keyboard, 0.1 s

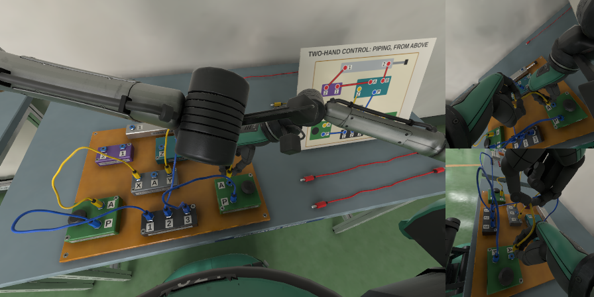R 27 406 227, -14 95 -28, -93 -4 36, 1, tips 13 40 124, 25 59 127, 6 51 124, -10 40 62, -21 39 56. L -16 308 218, 0 100 1, 23 1 -97, 0, tips 18 -39 106, 19 -51 108, 7 -45 63, -10 -43 56, -22 -42 51. Base. Head -11 49. Camera 1313, 2 81 58, 100 -2 0

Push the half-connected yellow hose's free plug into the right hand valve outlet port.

R> f5 k1 x1 thumb 1 -1 1 middle 0 -1 -1 ring 0 0 -1 little -1 0 -1 L> a1 f6
